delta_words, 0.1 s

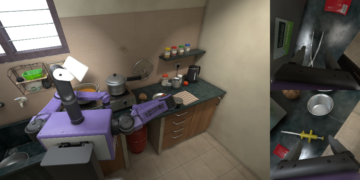R 26 901 928, 22 82 54, 94 -2 -35, 90. L -299 875 925, 0 100 0, 56 0 -83, 63. Base. Camera 974, -3 55 83, 100 5 0

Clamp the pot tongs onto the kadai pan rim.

R right 0 tipaway 0 L down 5 near 1 B500500500
